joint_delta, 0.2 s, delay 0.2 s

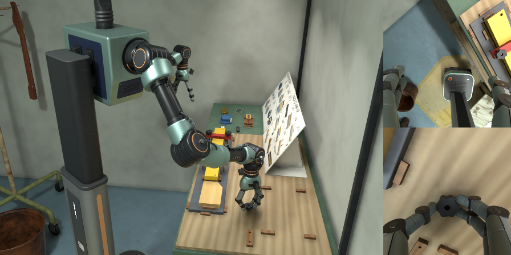R joints -18 44 89 44 -71 17, 321 -493 49, 0 -1 -100, 95 -31 0, 27, tips 0 -23 145, 12 21 146, -12 20 146. L joints 38 -7 75 -6 -114 92, 593 182 268, 0 0 -100, 0 -100 0, 126, tips 0 75 145, 12 -74 147, -12 -74 147. Torso joints 881. Base. Camera -649 -1174 936, 63 65 -42, 72 -70 0

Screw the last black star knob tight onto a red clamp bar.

R483530532523494524485t500511496i500491497m500493498
